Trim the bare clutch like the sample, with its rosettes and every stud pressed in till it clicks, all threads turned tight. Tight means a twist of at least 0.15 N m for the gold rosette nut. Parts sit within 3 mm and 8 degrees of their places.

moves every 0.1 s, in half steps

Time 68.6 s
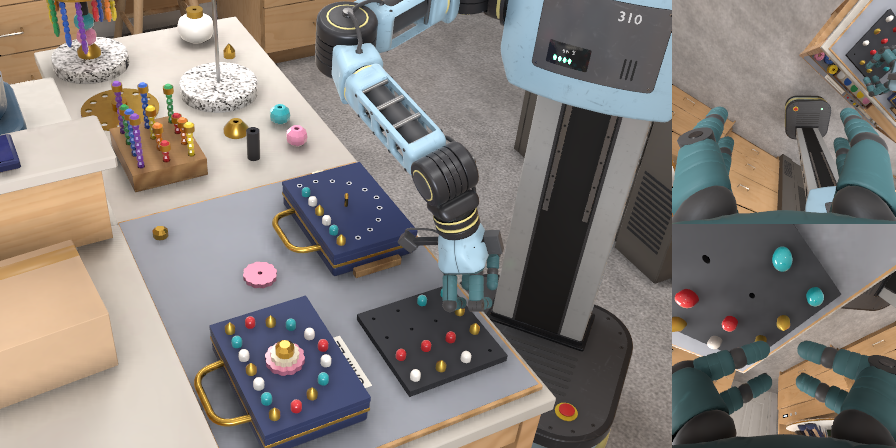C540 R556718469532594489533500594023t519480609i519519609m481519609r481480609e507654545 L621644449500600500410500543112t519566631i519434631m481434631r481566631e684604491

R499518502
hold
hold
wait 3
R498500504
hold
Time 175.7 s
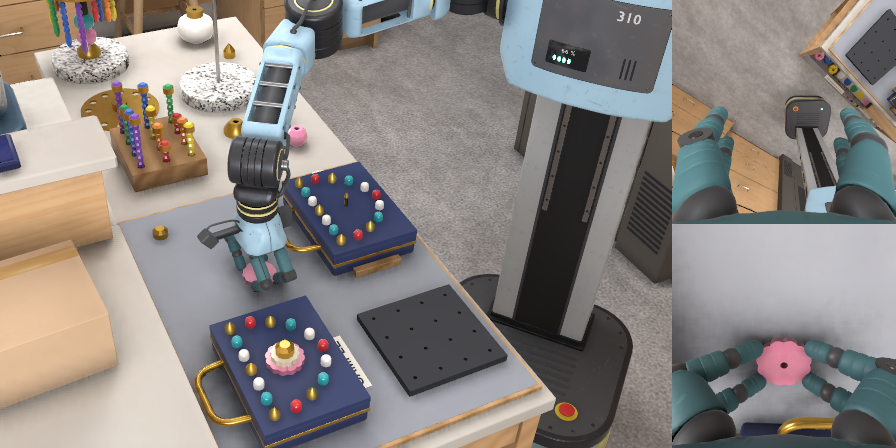C540 R476728491500600500450500587035t519475610i519525610m481525610r481475610e495656564 L621644449500600500409500543112t519566631i519434631m481434631r481566631e683604491

R502452501
R501422503500498500500
R507400508500496500500
R519388516500492500500
R539398534500490500500e487458543
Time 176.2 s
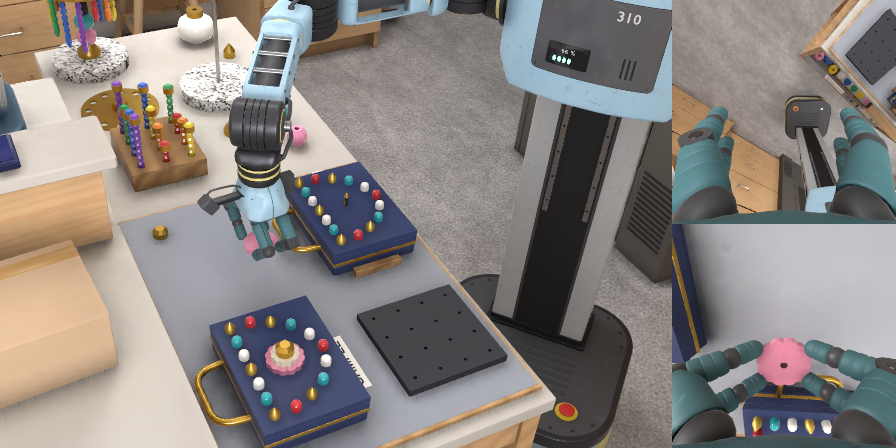C540 R478711492499600500448500585035t519475610i519525610m481525610r481475610e493651567 L621644449500600500409500543112t519566631i519434631m481434631r481566631e683604491

R562424554500488500500e482466565
R583456574501488498500
R596480585501486498500
R600494590501486498500
R600500590501488498500
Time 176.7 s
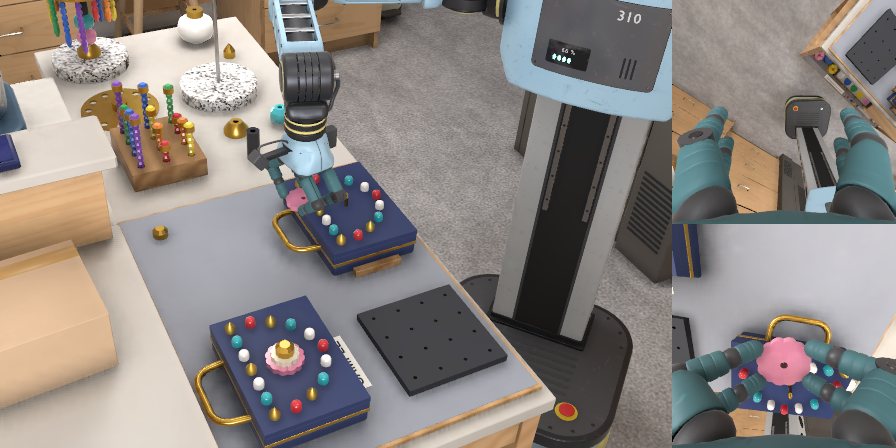C540 R494704508499600499440500580035t519475610i519525610m481525610r481475610e489646583 L621644449500600500409500543112t519566631i519434631m481434631r481566631e683604491

R594504584504488497500
R585512575504490497500
R568522560504492497500
R545534539
R525532522
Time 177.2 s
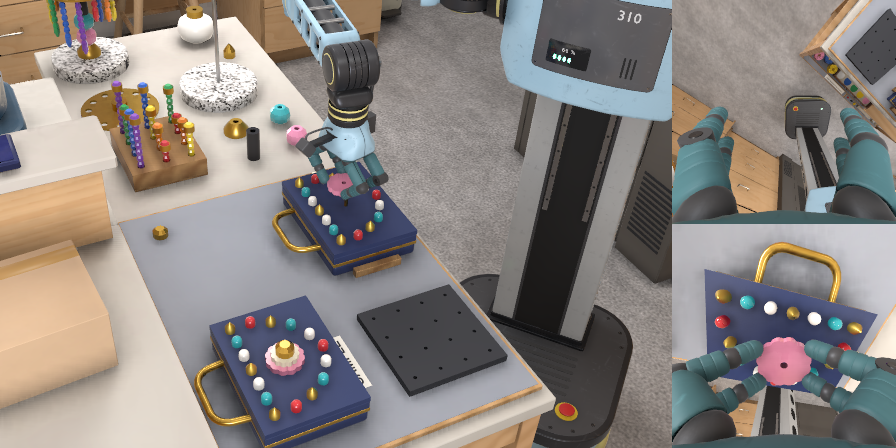C540 R508708520499600500436500577035t519475610i519525610m481525610r481475610e489648594 L621644449500600500409500543112t519566631i519434631m481434631r481566631e683604491

R512522511501498498500
hold
hold
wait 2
R503500499
R503502499
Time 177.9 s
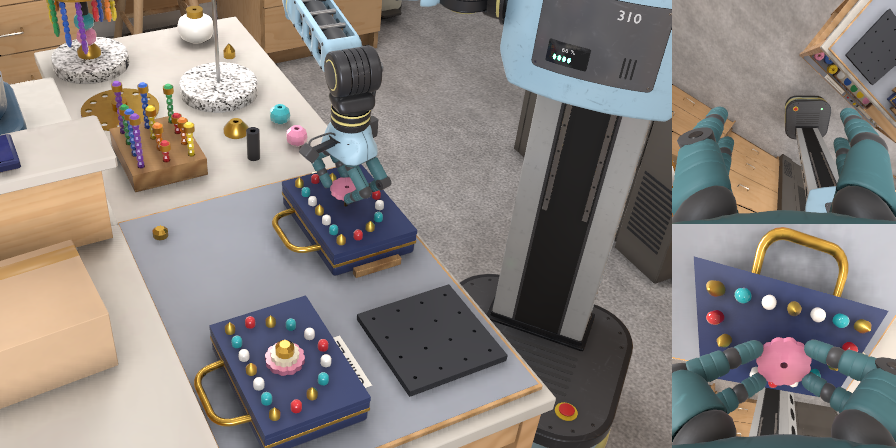C540 R509710521500600500435500576035t519475610i519525610m481525610r481475610e489649595 L621644449500600500409500543112t519566631i519434631m481434631r481566631e683604491

R503504499
R502504501
R502506501
R502508501
R502512501
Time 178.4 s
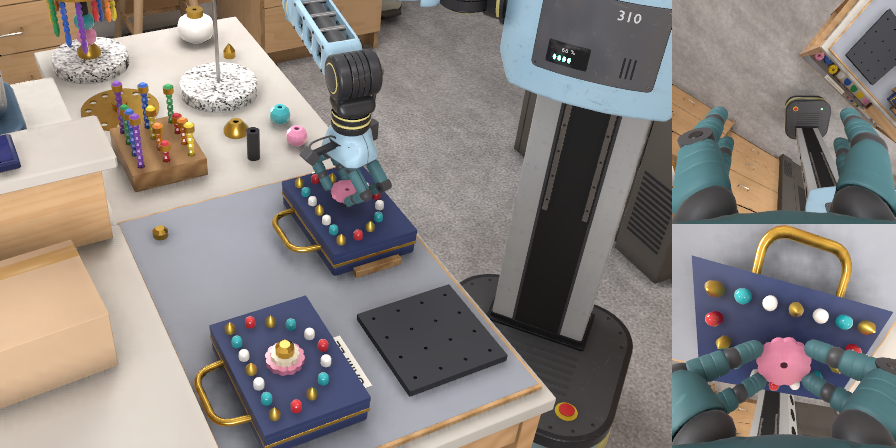C540 R509711521500600500435500576035t519475610i519525610m481525610r481475610e489649595 L621644449500600500409500543112t519566631i519434631m481434631r481566631e683604491

R502516501
R502522501
R501526503
R501524503
R502518501
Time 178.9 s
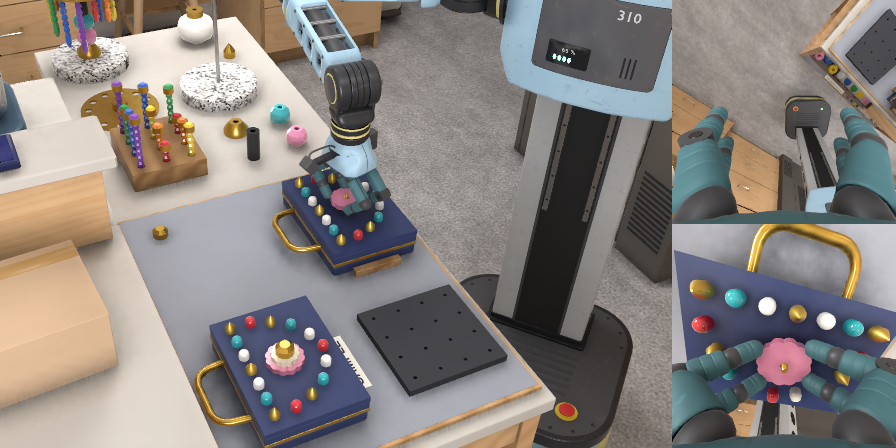C540 R509716521500600500435500576035t519475610i519525610m481525610r481475610e489650594 L621644449500600500409500543112t519566631i519434631m481434631r481566631e683604491

R502508501
hold
hold
hold
Ri500499500m500499500r500502500
Rt500500501i500500499m500500501r500501500
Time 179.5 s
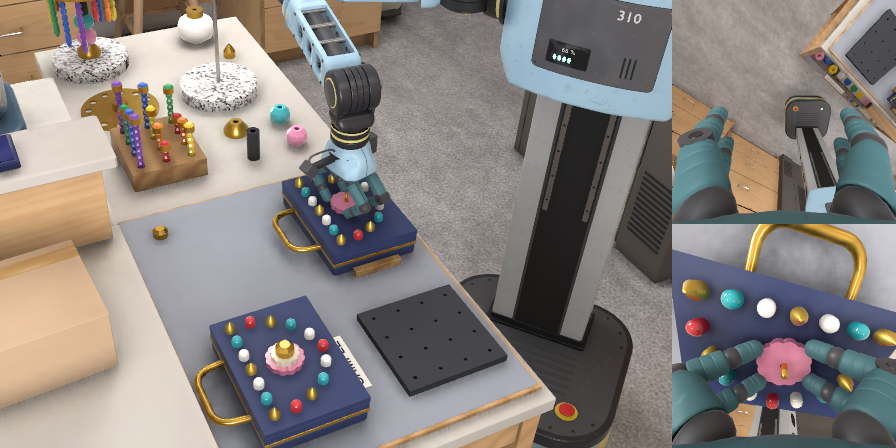C540 R509717521500600500435500576035t519475610i519526610m481525610r481475610e489650594 L621644449500600500409500543112t519566631i519434631m481434631r481566631e683604491

Rt500499501i500501501m500501501r500499501
Rt500497502i500502502m500502502r500498502
Rt500494504i500505504m500505504r500495504
Rt500494505i500505505m500506505r500494505
Rt500494504i500505504m500506504r500494504
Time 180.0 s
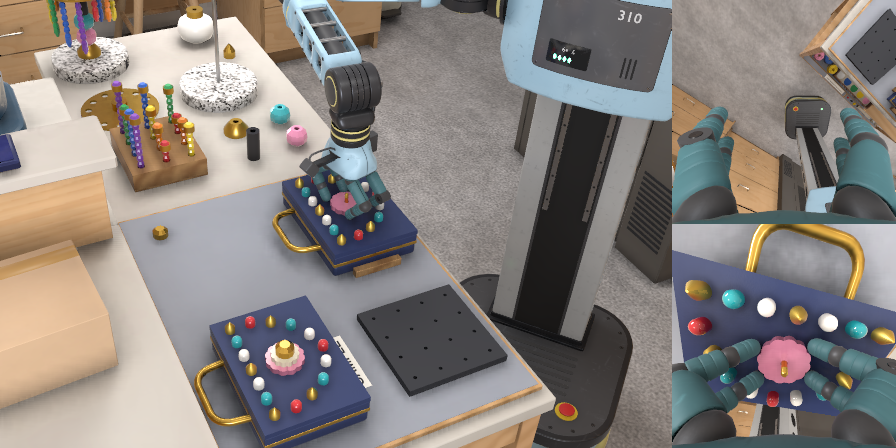C540 R509716521500600500435500576043t519471614i519530614m481529614r481471614e489650594 L621644449500600500409500543112t519566631i519434631m481434631r481566631e683604491

Rt500495503i500504503m500505503r500495503
R499504502r500496502
R499502502t500496502
R499494502
R501484503
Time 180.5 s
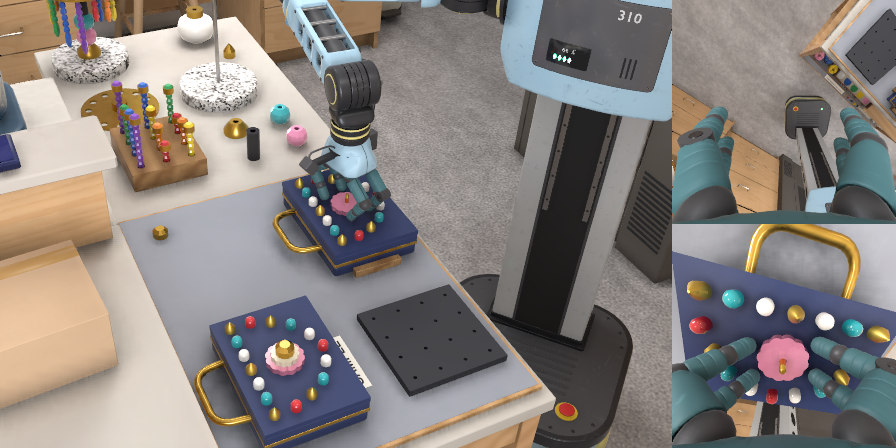C540 R509715521500600500435500576051t519466617i519533616m481533616r481467617e489650594 L621644449500600500409500543112t519566631i519434631m481434631r481566631e683604491

R501468503t500499500i500500501m500500501r500500501
R501448507500498500500t500507498i500492498m500491498r500509498
R497442523501484498500t500512495i500483493m500483493r500517493
R490450546502462496500t500503499i500496498m500496498r500504498
R485466569505442496500t500497500i500505500m500505500r500495500
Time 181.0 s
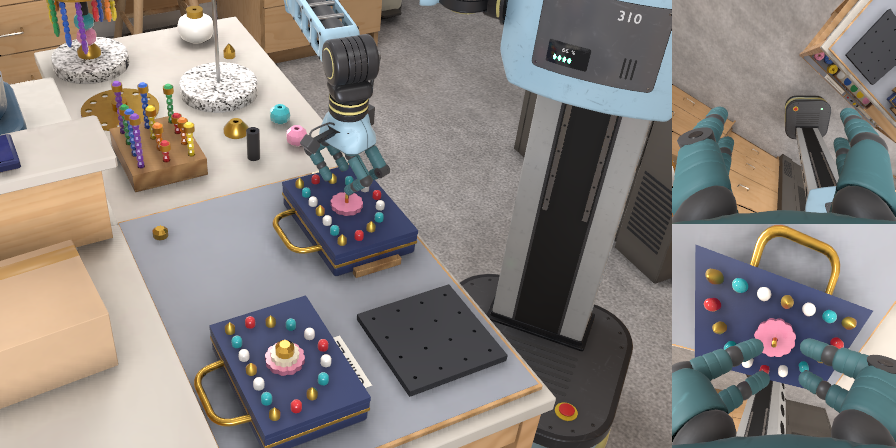C540 R509707524501600500429500571032t519474614i519522613m481523613r481477613e490648598 L621644449500600500409500543112t519566631i519434631m481434631r481566631e683604491

R479482579506430497500i500509502
R479490584506426497500t500497500
R477496585508424497500
R477498585507424499500
R476498582507424499500
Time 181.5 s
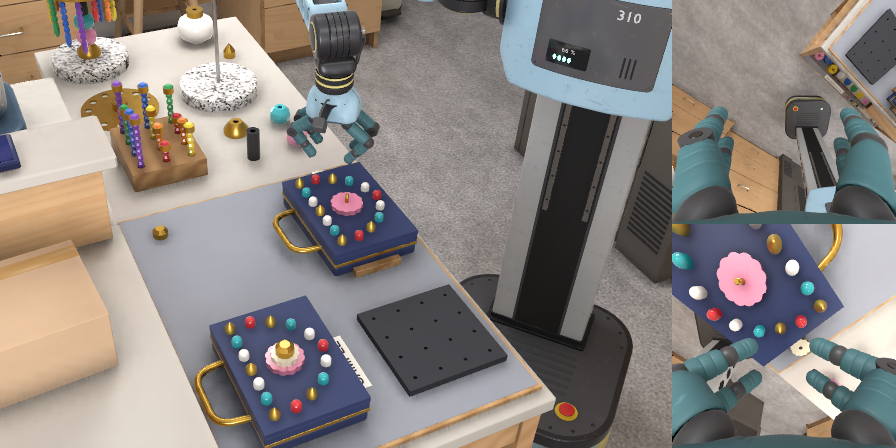C540 R503704542501600505402500521046t519469615i519531615m481530615r481469615e493648614 L621644449500600500409500543112t519566631i519434631m481434631r481566631e683604491

R477504580507424499500
R476512578509424500500e531510559 Le496500498
R479526568509424500500
R479542554508424502500
R483558536508426502500
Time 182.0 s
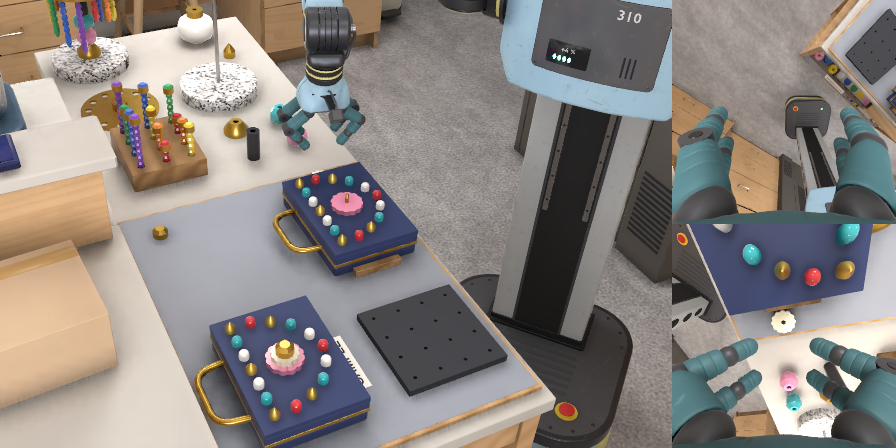C540 R498709556497599510406500467046t519469615i519531615m481531615r481469615e499650627 L621644449500600500409500543112t519566631i519434631m481434631r481566631e683604491

R487568520507430504500
R492570507505444503500
R496564503
R500550500
R502528501499496502500
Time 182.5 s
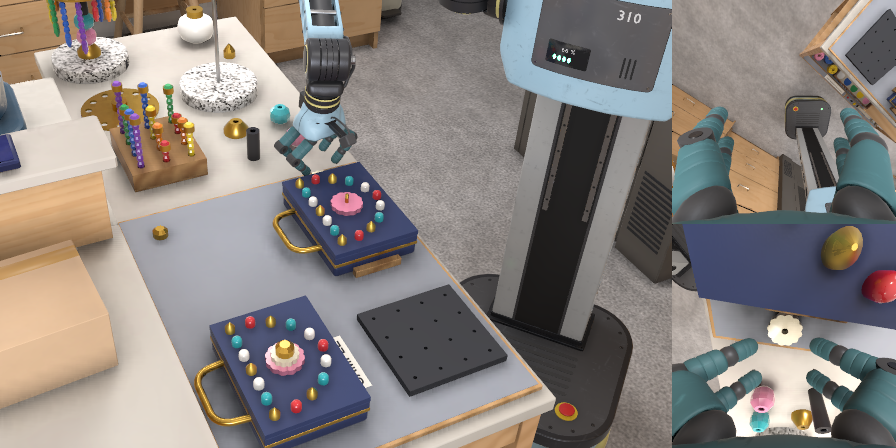C540 R496722558492599511419500441046t519469615i519531615m481531615r481469615e499649626 L621644449500600500409500543112t519566631i519434631m481434631r481566631e683604491

hold
hold
R502500501500500500500
hold
hold
R500510500500498500500t500502498i500498499m500499499r500501499
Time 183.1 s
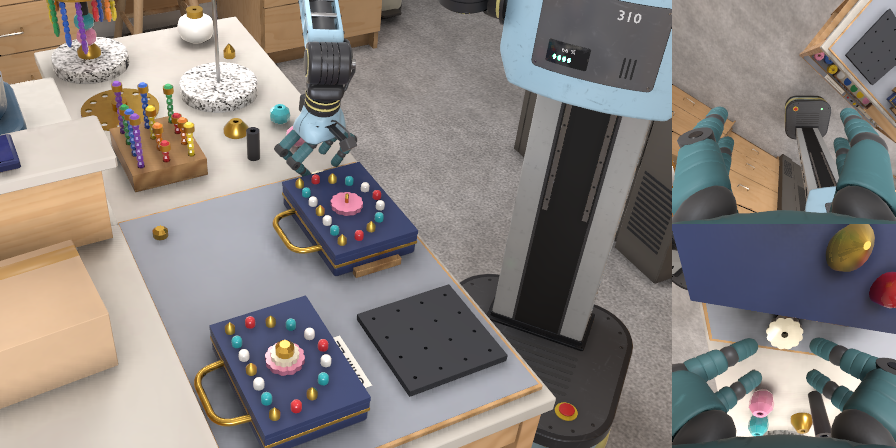C540 R496723558492599511420500440046t519469615i519531615m481531615r481469615e499649626 L621644449500600500409500543112t519566631i519434631m481434631r481566631e683604491

R501520498500496500500t500507497i500489496m500490496r500511496
R501528498t500503497i500497497m500497497r500503497
R503528499t500509496i500487494m500487494r500513494
R503520499t500499500i500502500m500501500r500498500
R502510501m500504501r500496501
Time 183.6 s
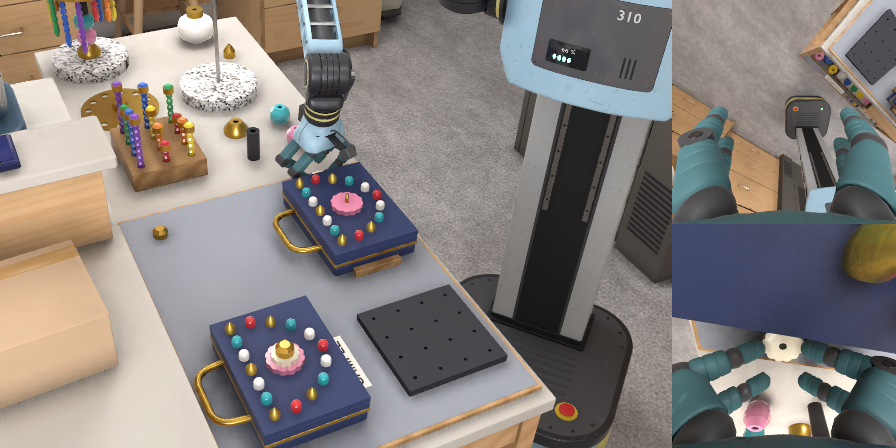C540 R496727557492599511421500439030t519476611i519522611m481522610r481479610e498650624 L621644449500600500409500543112t519566631i519434631m481434631r481566631e683604491

Rt500496501i500506501
Rt500497501i500505501
Rt500497501i500505501
Rt500496502i500505502
Rt500502499i500497499m500498498r500502498
hold
Rt500503499m500498498r500502498
Rt500499500i500500499m500497498r500503498
Rt500499500m500497499r500503499
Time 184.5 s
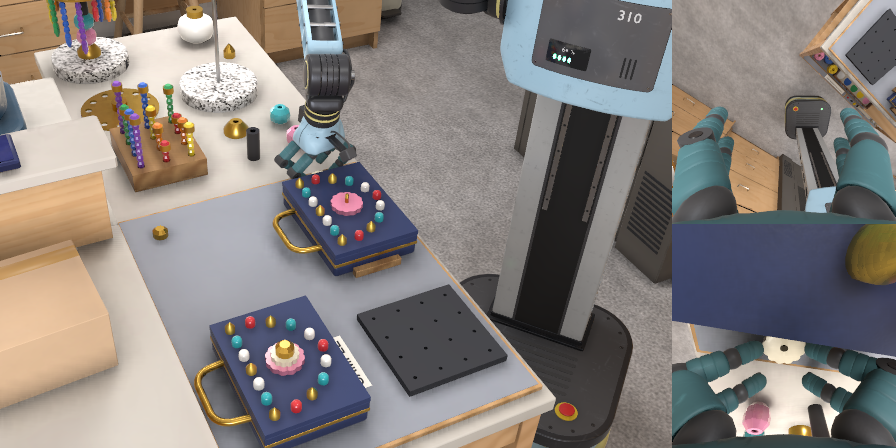C540 R496728557492599511421500439034t519475610i519525610m481525610r481475610e498650624 L621644449500600500409500543112t519566631i519434631m481434631r481566631e683604491

Rm500496499r500504499
Ri500500501m500495500r500505500
Rm500495500r500505500
Rm500495500r500505500
Rm500495500r500505500
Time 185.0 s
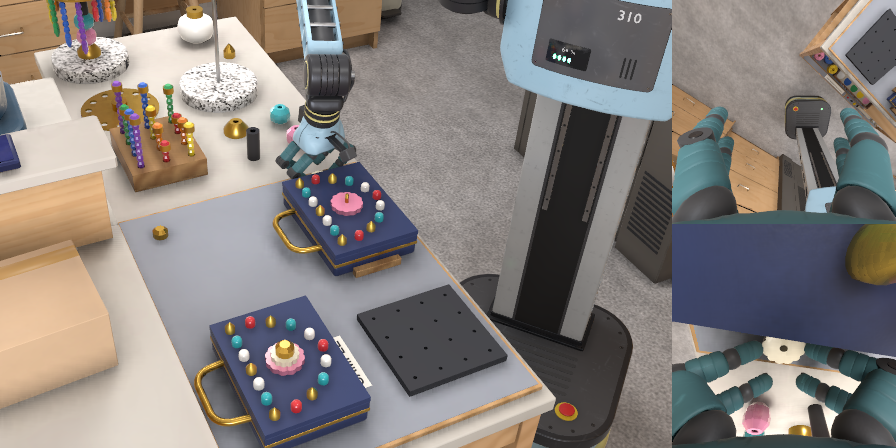C540 R496728557492599511421500439035t519475610i519525610m481519609r481481609e498650624 L621644449500600500409500543112t519566631i519434631m481434631r481566631e683604491

Rm500495500r500505500
Rm500495500r500505500
Rm500495500r500505500
Rm500495500r500505500
Rm500495500r500505500
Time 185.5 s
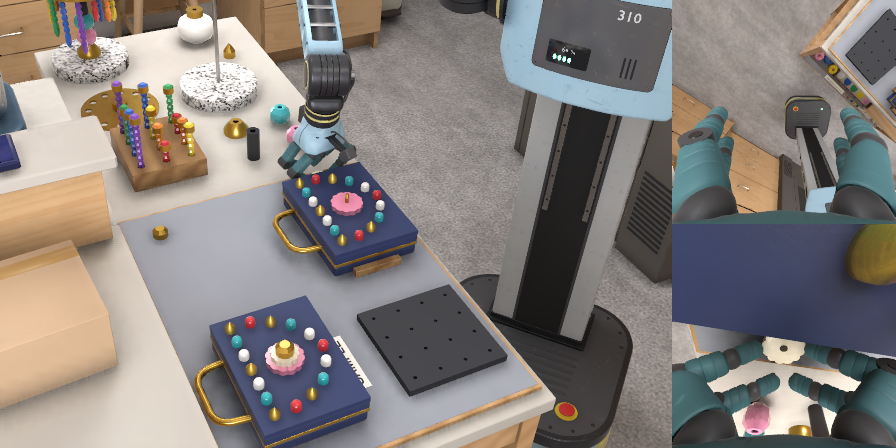C540 R496728557492599511421500439035t519475610i519525610m481511609r481489609e498650624 L621644449500600500409500543112t519566631i519434631m481434631r481566631e683604491

Rm500495500r500505500
Rm500495500r500505500
Rt500501499i500498499m500499499r500501499
Rt500503499i500496499m500498498r500502498
hold
Rt500503499i500495498m500497498r500503498
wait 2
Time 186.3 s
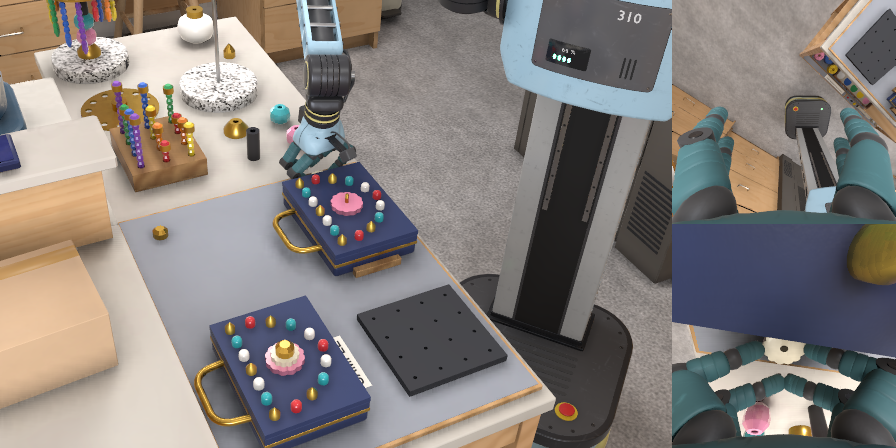C540 R496728557492599511421500439032t519476609i519525609m481506608r481494608e498650624 L621644449500600500409500543112t519566631i519434631m481434631r481566631e683604491

hold
R502492501
R502478501
R502452501
R501424503500498500500
R504400493e509500514
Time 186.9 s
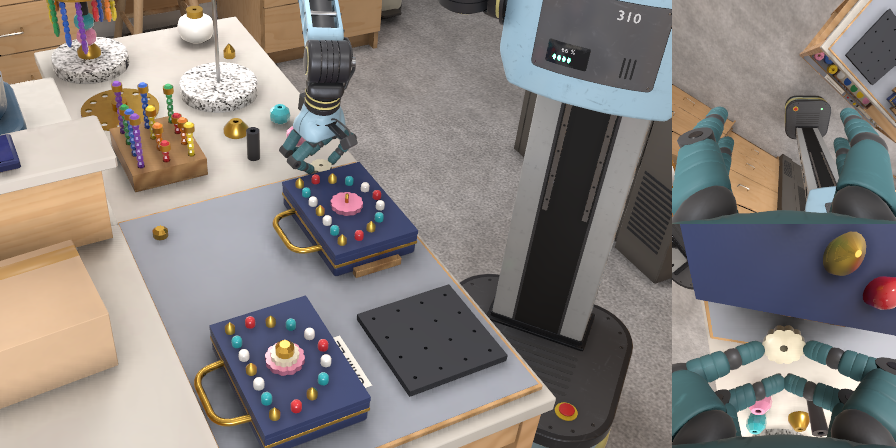C540 R496720557492599511421500439032t519476609i519524609m481506608r481494608e499649626 L621644449500600500409500543112t519566631i519434631m481434631r481566631e683604491

R506388480500496500500e497504494
R515398454500496500500
R524424422502496501500
R531454397502496501500
R536478381500496500500
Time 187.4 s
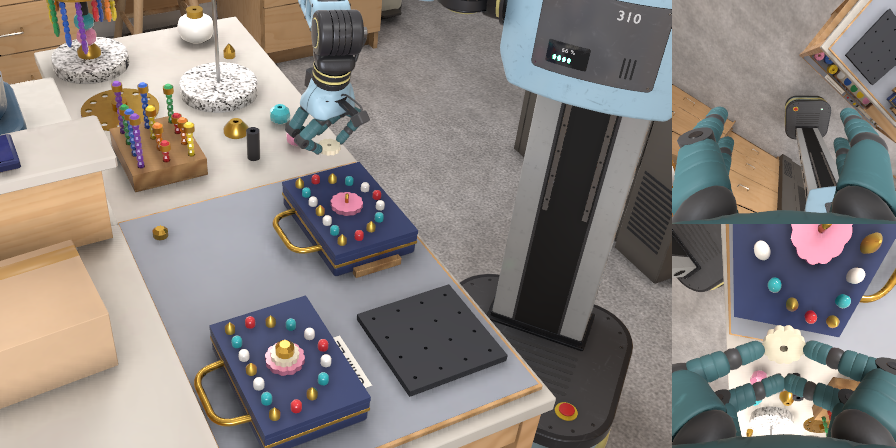C540 R499704544491599511423500437032t519476609i519524609m481506608r481494608e494649617 L621644449500600500409500543112t519566631i519434631m481434631r481566631e683604491

R537496384500496500500
R536508395498496499500
R529520418497496501500
R519530447
R510532472
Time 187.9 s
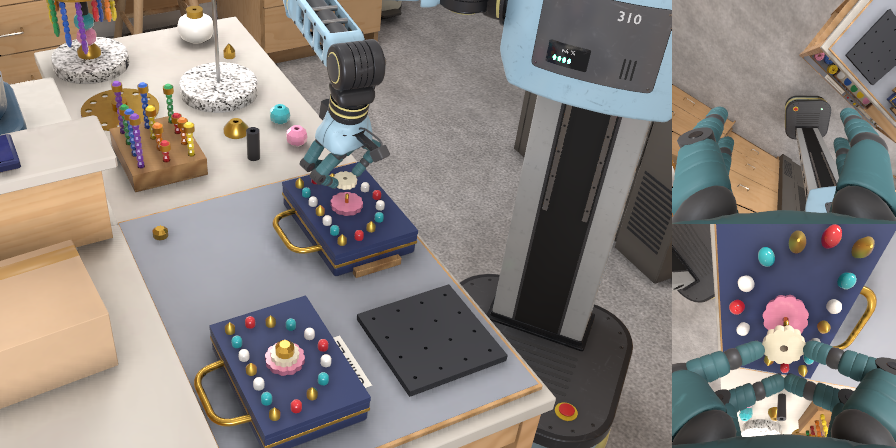C540 R505707526491599511424500435032t519476609i519524609m481506608r481494608e489648594 L621644449500600500410500543112t519566631i519434631m481434631r481566631e683604491

Re498500483
hold
hold
hold
hold
R503502499500498500500
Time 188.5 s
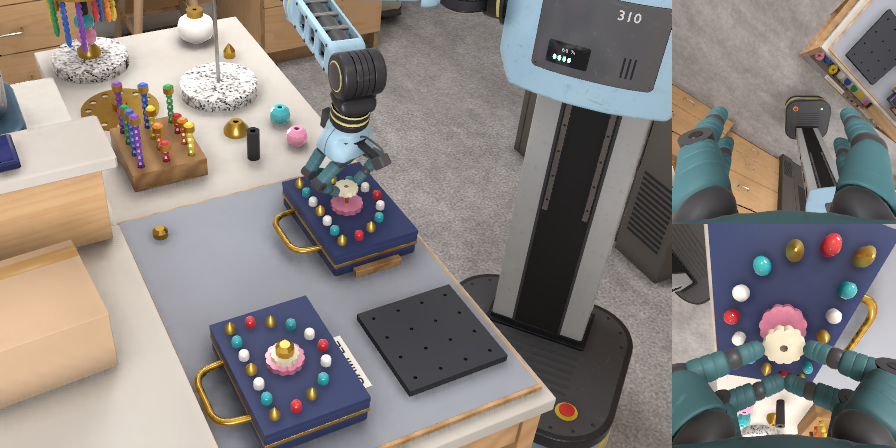C540 R506709525491599510424500435032t519476609i519524609m481506608r481494608e489648593 L621644449500600500409500543112t519566631i519434631m481434631r481566631e683604491

R505504498500496500500
R505506498
R505504498500496500500
R503506499500496500500
R502508501
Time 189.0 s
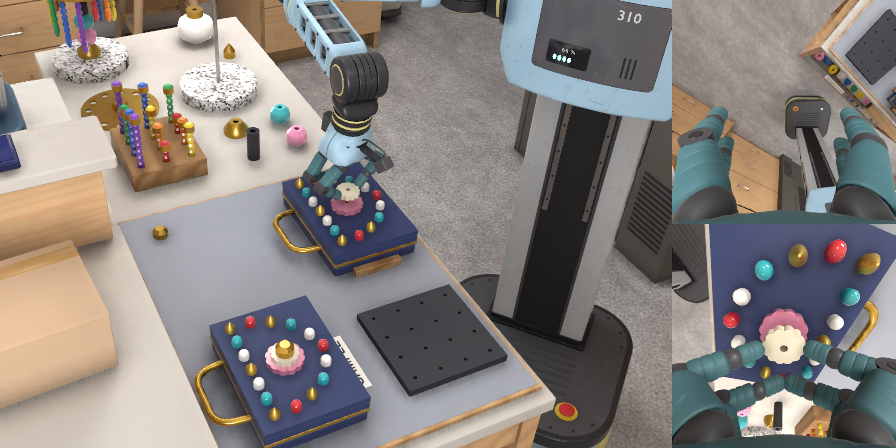C540 R506710524491599510426500433032t519476609i519524609m481506608r481494608e489649592 L621644449500600500409500543112t519566631i519434631m481434631r481566631e683604491

R502514501
R502518501
R502518501
R501516503
R501510503
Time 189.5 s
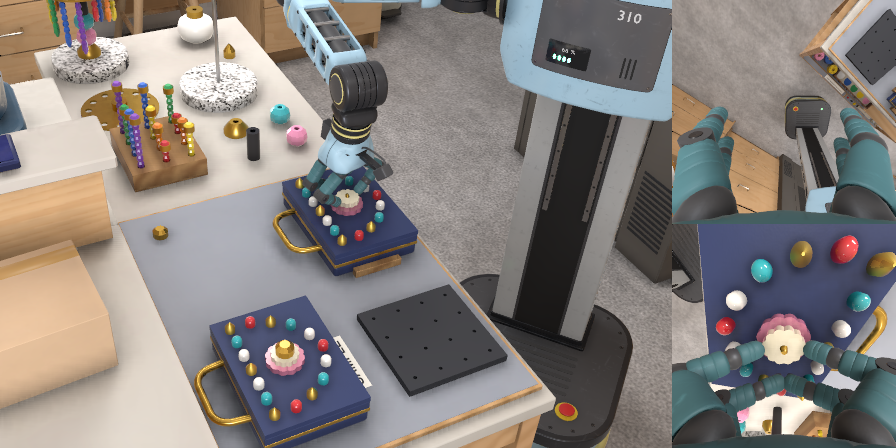C540 R506714524491599510426500432032t519476609i519524609m481506608r481494608e489650592 L621644449500600500409500543112t519566631i519434631m481434631r481566631e683604491

hold
hold
hold
Ri500497499m500498499r500502499
Rt500501500i500499500m500499500r500501500
Rt500499500i500501500m500501500r500499500
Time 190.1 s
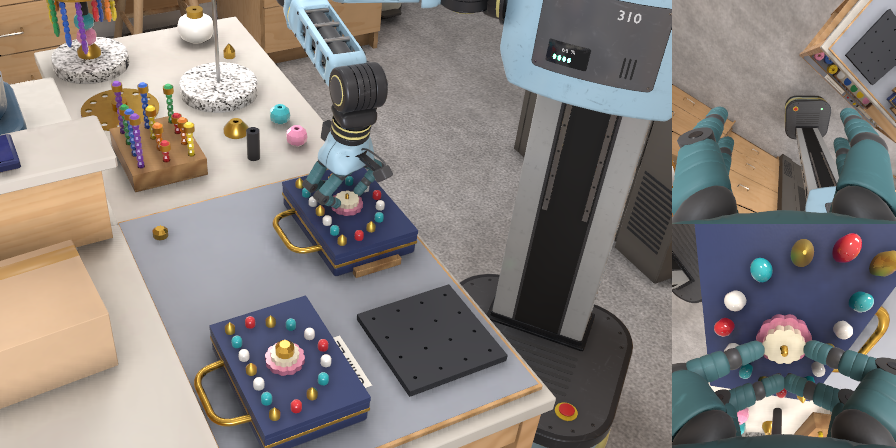C540 R506714524491599510426500432033t519476609i519525609m481507609r481494609e489650592 L621644449500600500409500543112t519566631i519434631m481434631r481566631e683604491

Rt500498501i500502501m500503500r500497500
Rt500497502i500503502m500505499r500495499
Rt500486512i500515512m500521505r500479505
Rt500483513i500517513m500520505r500480505
Rt500493505i500510508
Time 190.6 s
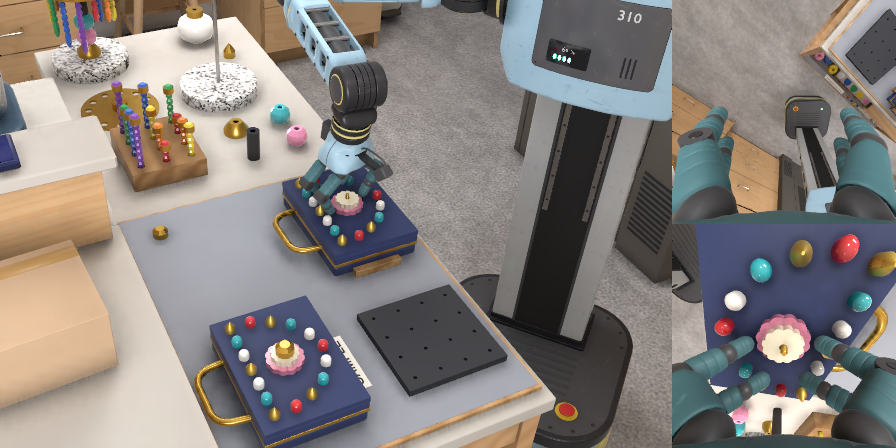C540 R506714524491599510426500432059t519463621i519538620m481525613r481475613e489650592 L621644449500600500409500543112t519566631i519434631m481434631r481566631e683604491

Rt500502497i500498498
Rt500507494i500493494
Rt500507494i500492494
Rt500506499i500490498m500492497r500508497
R502498501t500514494i500478491m500480489r500520489
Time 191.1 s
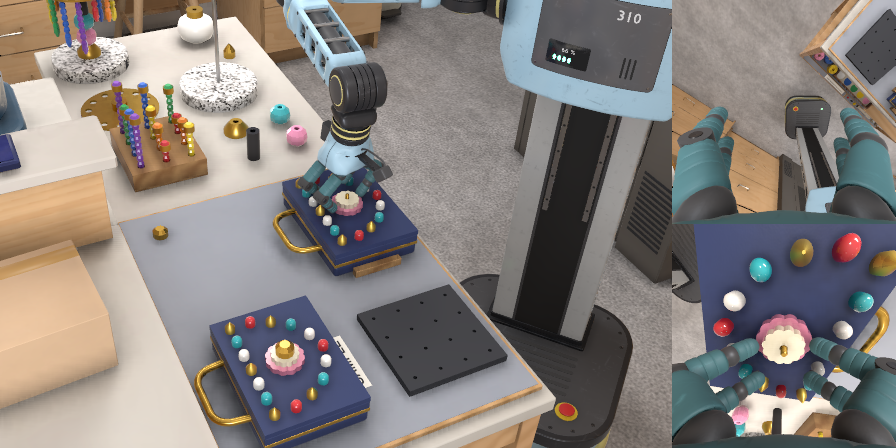C540 R506714524491599510426500432043t519471615i519530616m481525612r481475612e489650592 L621644449500600500410500543112t519566631i519434631m481434631r481566631e683604491

R502494501t500510497i500484495m500484491r500516491
R502492501t500505497i500491495m500497498r500503498
R502482501t500502497i500497496m500507502r500493502
R499470502i500498497m500508503r500492503
R493456501t500501498i500499498m500506502r500494502
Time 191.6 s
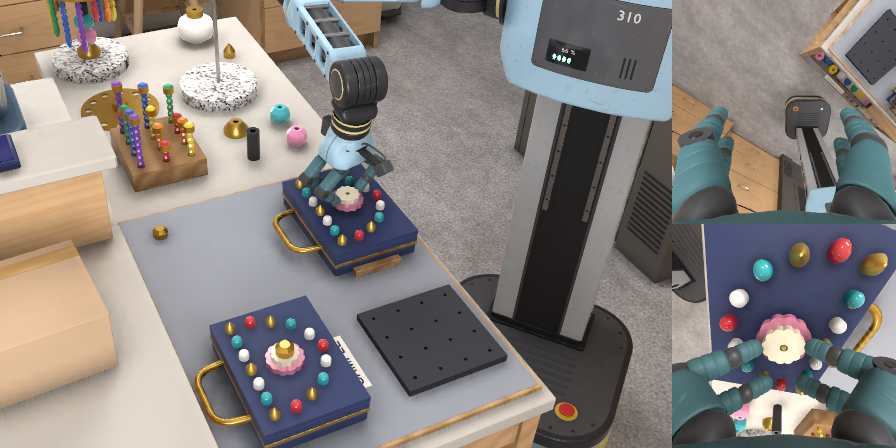C540 R506711524491599510426500432036t519474612i519526613m481520608r481480608e489649592 L621644449500600500409500543112t519566631i519434631m481434631r481566631e683604491

R479450501500502500500i500499499r500496501
R445456498498514499500i500500499m500503501
R408470495496528498500t500499500r500497501
R380484497496542498500t500500499i500500499m500501500r500499500
R367494497495552497500t500497502i500502501m500506504r500494504
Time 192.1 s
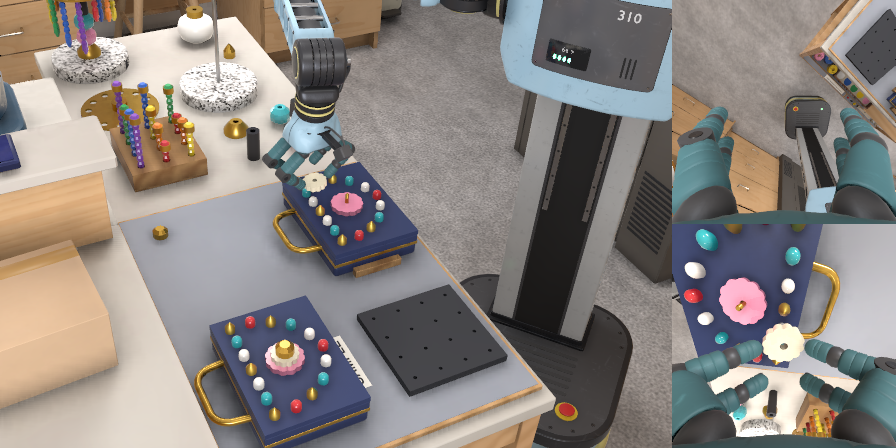C540 R493704523493599510419500442036t519474611i519526612m481523609r481477609e489648594 L621644449500600500409500543112t519566631i519434631m481434631r481566631e683604491

R362498496495558497500
R361500496492560498500i500503502m500505504r500495504e499494484 Le498502499
R361500494491562500500t500499501m500503502
R361500491490562502500
R361500491492562503500
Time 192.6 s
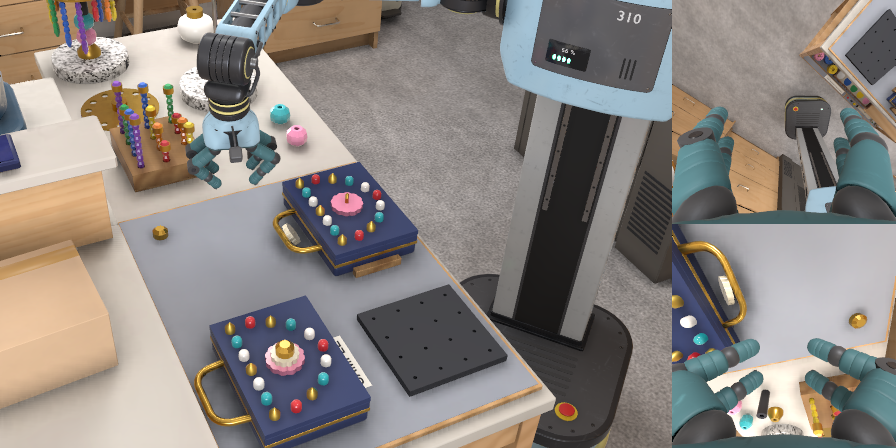C540 R465704521500600507402501481042t519471613i519529613m481529614r481471614e489647591 L621644449500600500409500543112t519566631i519434631m481434631r481566631e683604491

R362504492492562503500
R370520491493560505500
R383540491493558505500
R418564494493546505500
R453580496495532504500
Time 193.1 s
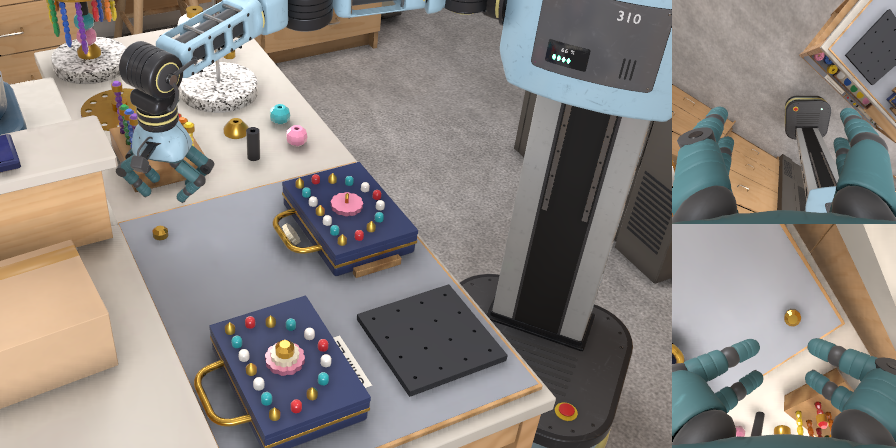C540 R439710519502600501402502522042t519471613i519529614m481529614r481471614e491650574 L621644449500600500409500543112t519566631i519434631m481434631r481566631e684604491

R480580499497518505500
R494566499
R500542500
hold
hold
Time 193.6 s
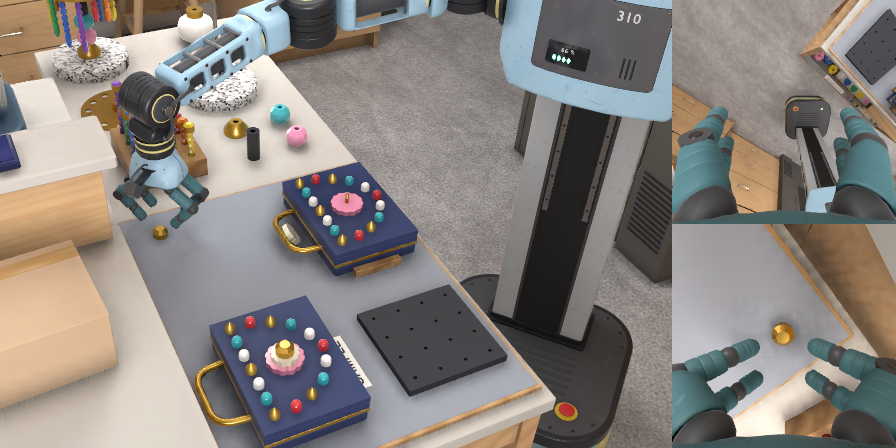C540 R436722518500600500405500530042t519471613i519529614m481529614r481471614e493655570 L621644449500600500409500543112t519566631i519434631m481434631r481566631e684604491

hold
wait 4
R505496503
hold
hold
hold
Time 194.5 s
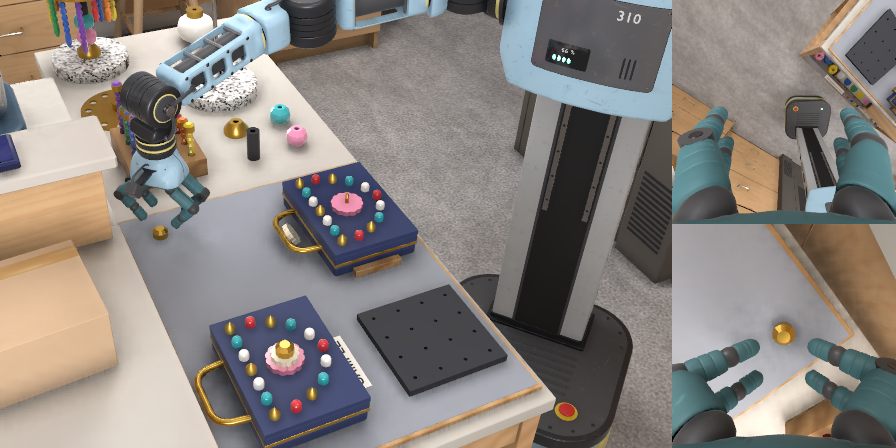C540 R436722519500600500404500530042t519471613i519529614m481529614r481471614e492655570 L621644449500600500409500543112t519566631i519434631m481434631r481566631e683604491

hold
R502474501
R506452501500502500500
R519432498500516500500
R537428494500532500500
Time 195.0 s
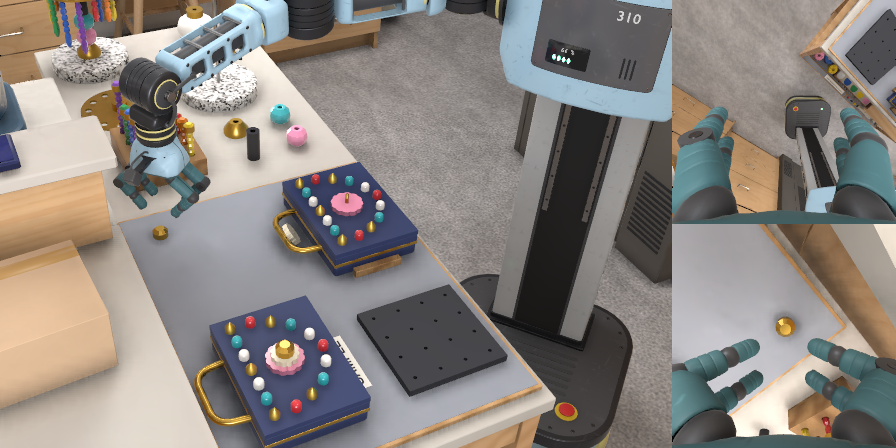C540 R437716518500600500405500532042t519471613i519529614m481529614r481471614e492653572 L621644449500600500409500543112t519566631i519434631m481434631r481566631e683604491

R559444490500542500500
R577464486500548500500
R588482482501548498500
R592492482501550498500
R595498482501548498500
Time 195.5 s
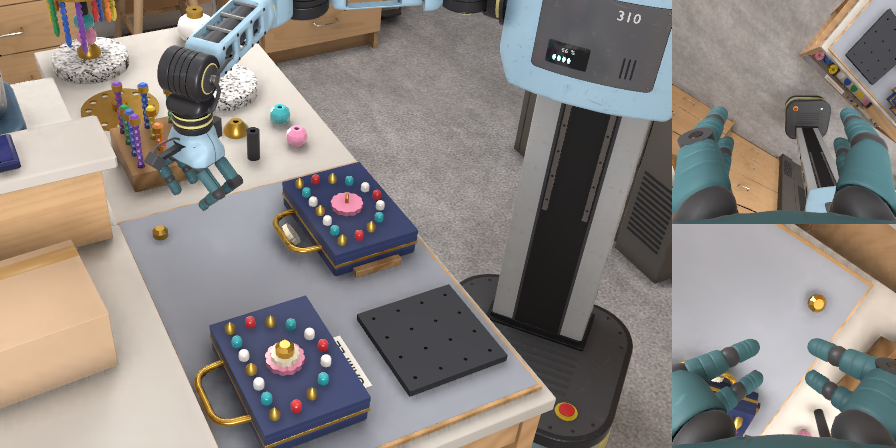C540 R453709515499600500422499563042t519471613i519529614m481529614r481471614e490649582 L621644449500600500409500543112t519566631i519434631m481434631r481566631e683604491

R597500482499548497500
R597500482499548497500e496494516
R596498484499550497500
R597498482501546498500
R594500483501540498500
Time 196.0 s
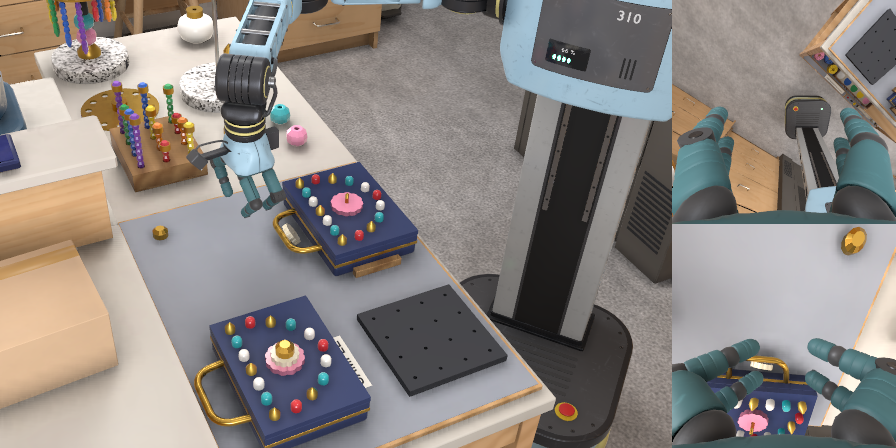C540 R471709512500600500445500584042t519471613i519529614m481529614r481471614e489648586 L621644449500600500409500543112t519566631i519434631m481434631r481566631e683604491

R582500484501528498500
R565500487
R542500492
hold
hold
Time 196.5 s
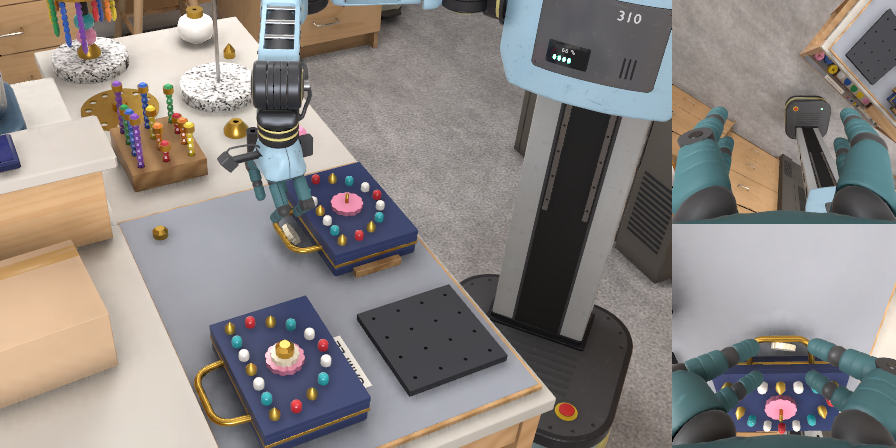C540 R483709509500600500456500590042t519471613i519529614m481529614r481471614e489649586 L621644449500600500410500543112t519566631i519434631m481434631r481566631e683604491

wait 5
R500500500
hold
hold
hold
Ri500501500
Rt500495505i500505505m500505505r500495505
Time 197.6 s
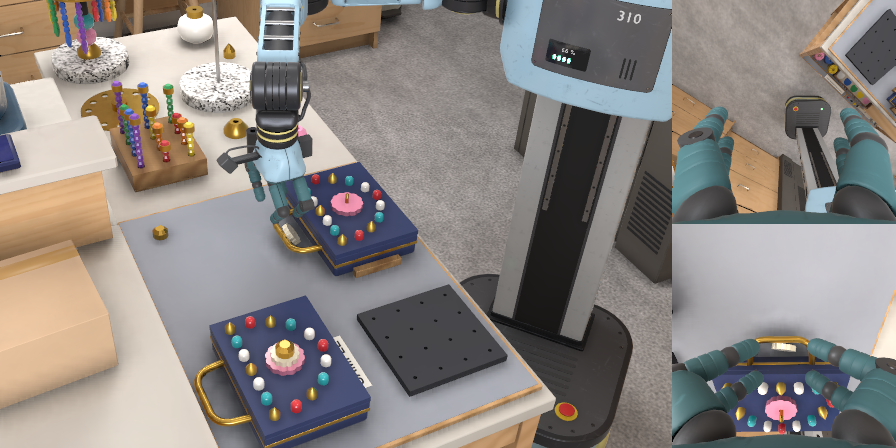C540 R483709509500600500456500590042t519471613i519529614m481529614r481471614e489649585 L621644449500600500409500543112t519566631i519434631m481434631r481566631e683604491

Rt500483514i500517514m500517514r500483514
Rt500472516i500529516m500528516r500471516
Rt500473512i500529512m500529512r500471512
Rt500484505i500521505m500521505r500479505
Rt500491500
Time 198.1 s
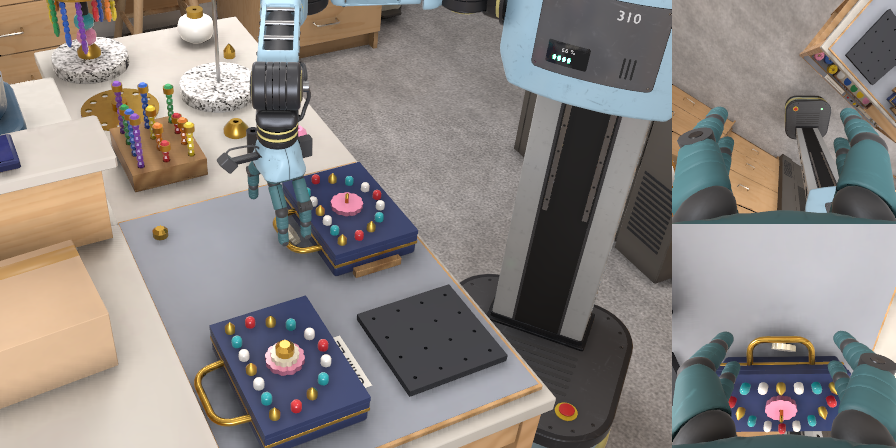C540 R483709509500600500456500590103t519440632i519559631m481559631r481441631e489649585 L621644449500600500409500543112t519566631i519434631m481434631r481566631e683604491

hold
hold
R502500501499500502500t500505500i500494500m500494500r500506500
R502502501499502502500t500512500i500488500m500488500r500512500
R503502504498504504500t500512500i500489500
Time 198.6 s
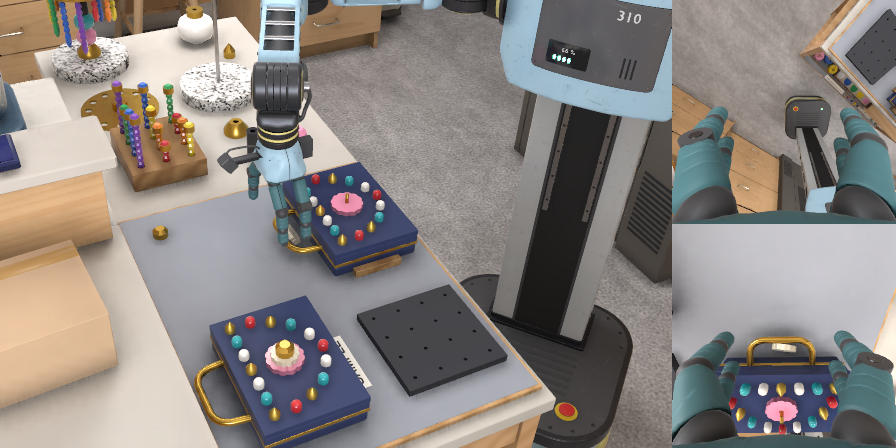C540 R483709509500600500457500590098t519443631i519558632m481558632r481442632e489649586 L621644449500600500409500543112t519566631i519434631m481434631r481566631e683604491

R503504504t500511499i500489499m500490499r500510499
R501504503498504504500t500511500i500489500m500490500r500510500
R502504501499504502500t500512500i500489500m500489500r500511500
R502502501499504502500t500513500i500488500m500489500r500511500
R502502501499504502500t500512500i500489500m500489500r500510500
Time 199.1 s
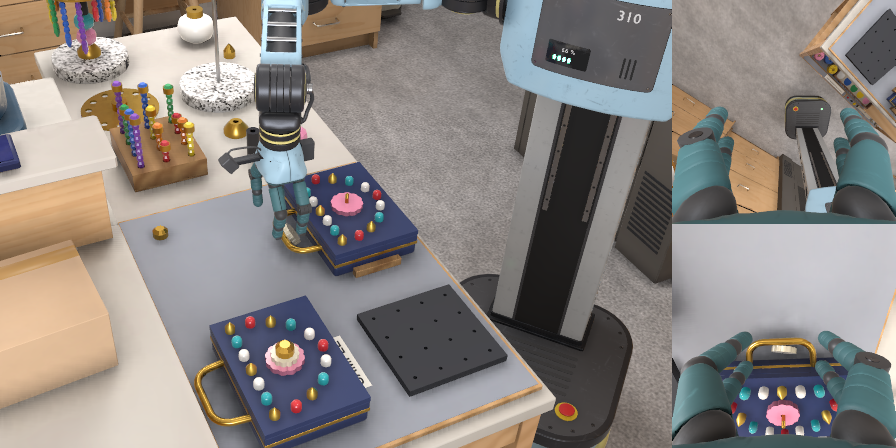C540 R483710509498600499459500591067t519460631i519543631m481544631r481456632e489649586 L621644449500600500409500543112t519566631i519434631m481434631r481566631e683604491

R501502503498504504500t500512500i500489500m500489500r500511500
R501504503498504504500t500505500i500488500m500489500r500511500
R501504503498504504500t500505500i500495500m500490500r500511500
R501504503499506502500i500495500m500495500r500505500
R502502501499506502500t500501499m500498499r500502499
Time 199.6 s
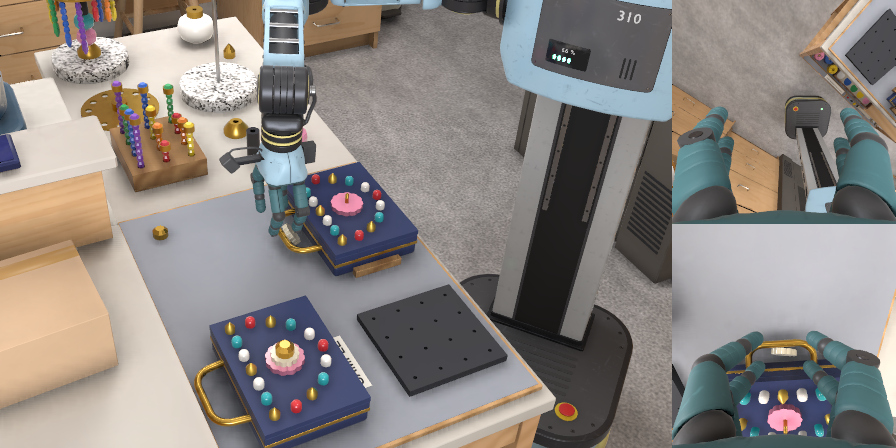C540 R483711509496600498462500593043t519472631i519530631m481530631r481470632e489649587 L621644449500600500409500543112t519566631i519434631m481434631r481566631e683604491

R502502501499504502500t500509498i500485497m500487497r500512497
R502502501499504502500t500501500i500498499m500498499r500502499
R501504503498504504500t500507499i500489497m500489497r500512497
R501504503t500497501i500505501m500504501r500497501
R504504502498504504500r500496501
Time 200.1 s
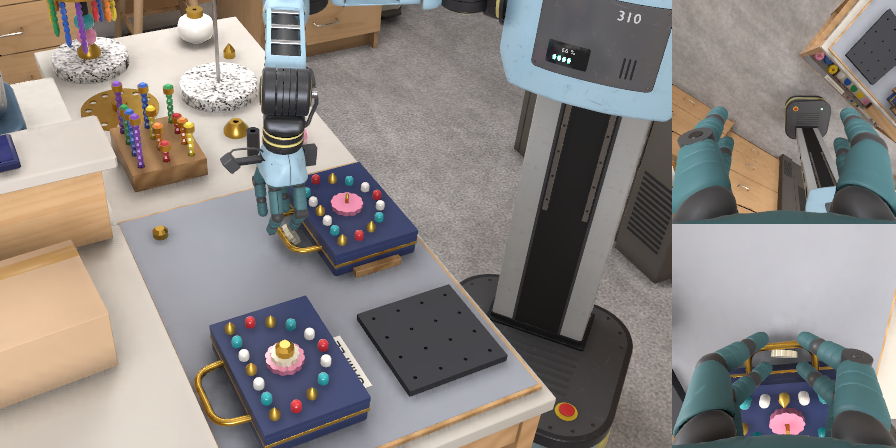C540 R483712510494600498465500594031t519476630i519523630m481523630r481477630e489650587 L621644449500600500409500543112t519566631i519434631m481434631r481566631e683604491

R502504501
R502504501499504502500
R501504503499504502500t500499500i500501500
R501502503501504503500
R503502504500504504500
